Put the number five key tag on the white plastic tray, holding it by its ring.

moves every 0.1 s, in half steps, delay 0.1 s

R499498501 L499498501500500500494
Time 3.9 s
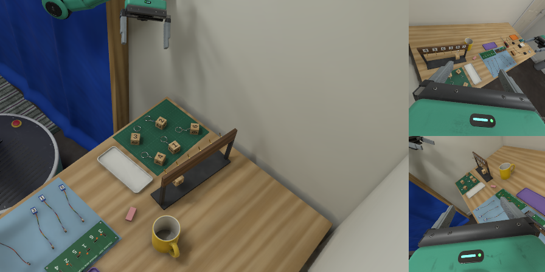C552 R402712368576545547540524412110e304716411 L484689473509553416404483480110e408713546

L503500491503498500500
L509502479507494501487
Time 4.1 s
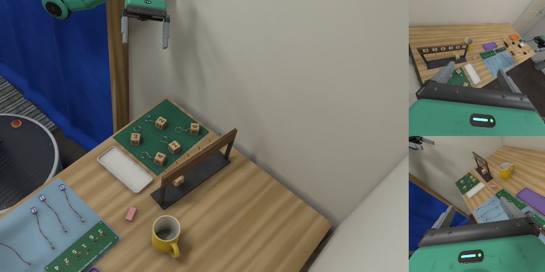C552 R402712368576545547540524412110e304716411 L485689473509553416404483479104e408713546

L520504456514486502500
L529508434520480502484
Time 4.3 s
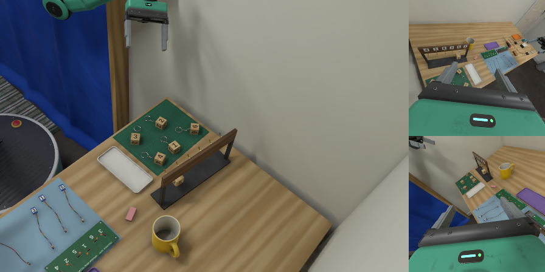C552 R402712368576545547540524412110e304716411 L486690470511556418404483476091e409712545

L537512420523478502500
L543516411526474502484
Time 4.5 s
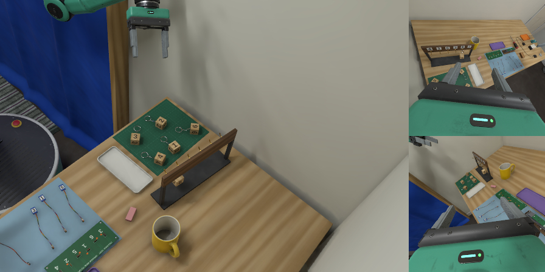C552 R402712368576545547540524412110e304716411 L490692462516563424407484467075e411710540

L545518408526472502500e514458395
L547520409523474499484e495454369
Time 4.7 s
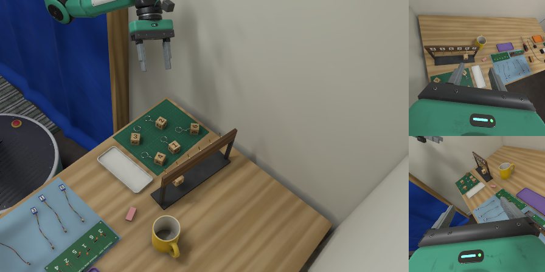C552 R402712368576545547540524412110e304716411 L495694451523570433411487456059e415706532

L545526411523476499500e488446367
L544536412523476499495e497438390
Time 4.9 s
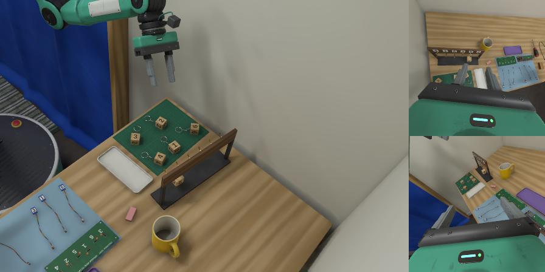C552 R402712368576545547540524412110e304716411 L501697441528575441415491448043e415701518

L541542421518478498500
L541546437516480498500
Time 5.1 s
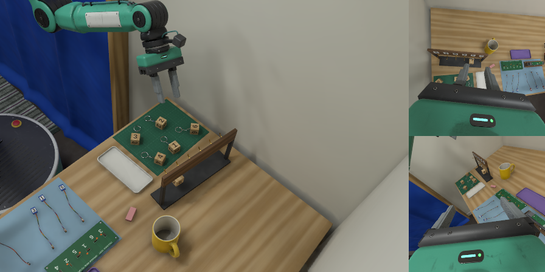C552 R402712368576545547540524412110e304717411 L505701431532580450420495440038e414695506

L533542459510486498500
L521532478506492497500
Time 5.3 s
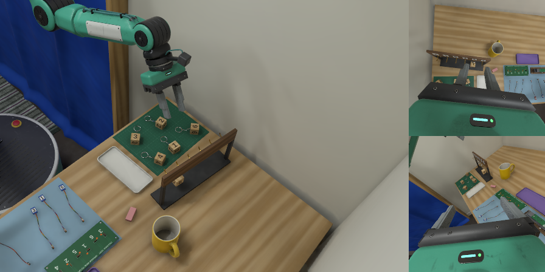C552 R402712368576545547540524412110e304716411 L510706425536582456424498435038e416689501

L510520493
L501508499500498500500
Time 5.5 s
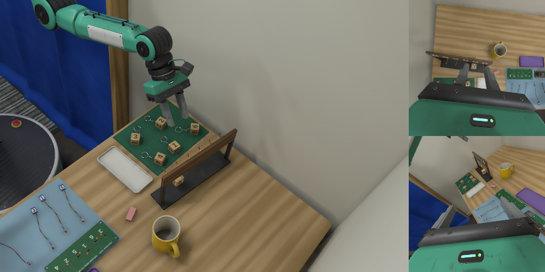C552 R402712368576545547540524412110e304716411 L512710423537583458425500433038e417686499

hold
hold
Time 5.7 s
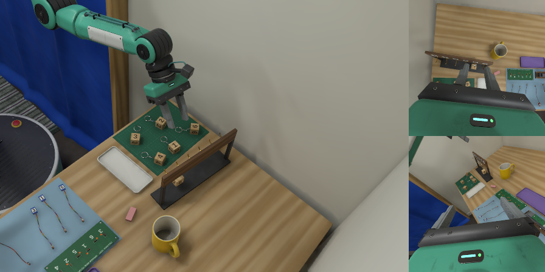C552 R402712368576545547540524412110e304716411 L512710422537583458426500433038e417686499

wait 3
L499496507
hold
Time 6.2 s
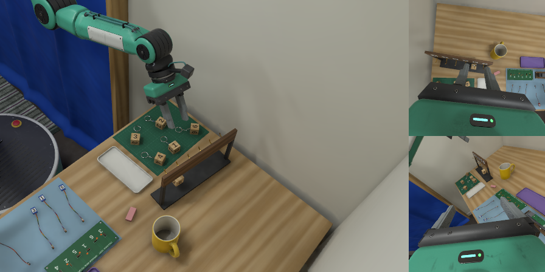C552 R402712368576545547540524412110e304716411 L512710422537583458426500433038e417686499

hold
hold
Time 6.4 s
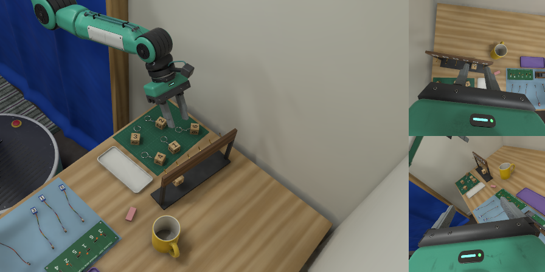C552 R402712368576545547540524412110e304716411 L512710423537583458426500433038e417686499

R497502503 L499502504
R497512503e504512498 L499512504e506508500
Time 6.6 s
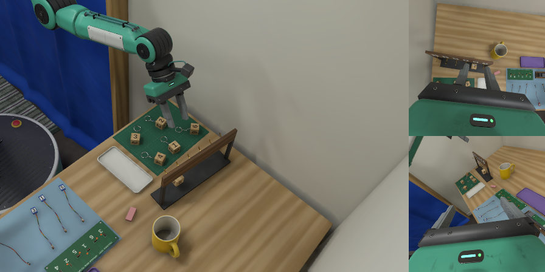C552 R402712368576545547540524412110e304716411 L512710423537583458426500433038e417686499

R500524503e506528497 L497524503e506524500
R500536503e504538496 L499538501e506534500
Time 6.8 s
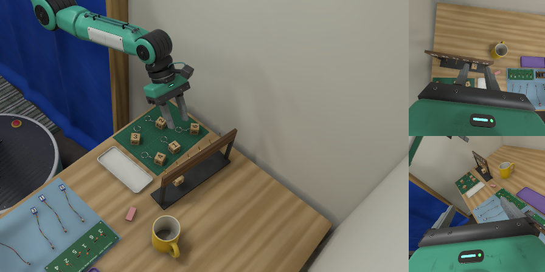C552 R401714368576545547540524412110e304717412 L512712423537583458426500433038e417687499

R500546503e501540499 L500546503e504536498
R500550503e503540500 L500550503e503538500
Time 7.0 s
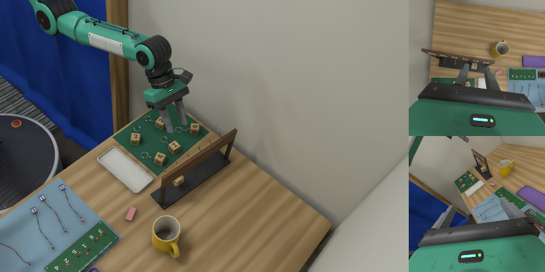C552 R402719368576545547540524412110e304722411 L512717423537583458426500433038e418691499

R499544504e504540498 L497544503e503538500
R497538503e504538498 L499538504e504536498
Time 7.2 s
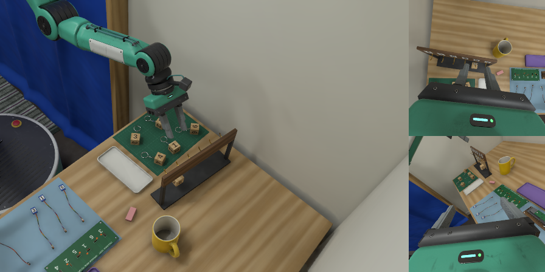C552 R402725368576545547540524412110e304726412 L512723423537583458426500433038e417696499

R497538503e503538497 L499536504e504534498
R500538503e504538496 L499538504e504534498
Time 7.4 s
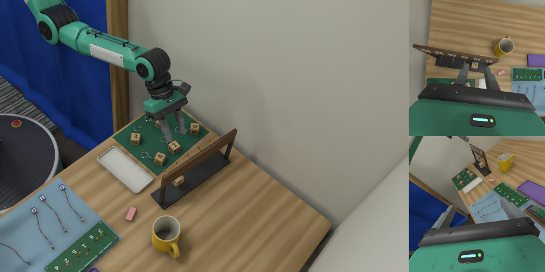C552 R402729368576545547540524412110e303731412 L512727423537583458426500433038e417700499

R500536503e506538497 L499538501e504534498
R499536501e506538497 L499538501e504536498
